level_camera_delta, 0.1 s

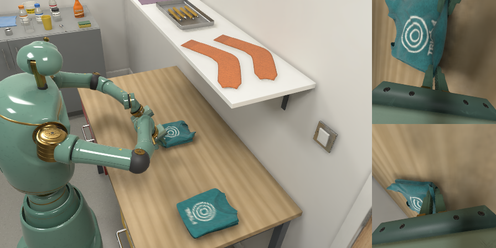R -79 1117 1247, 37 85 38, -79 50 -35, 8. L -140 1117 1365, 53 85 5, -79 51 -35, 7. Base. Camera 1142, 2 62 78, 100 -3 0

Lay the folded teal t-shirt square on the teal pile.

R505479502501500498498 L504478502501500498498 B500500500
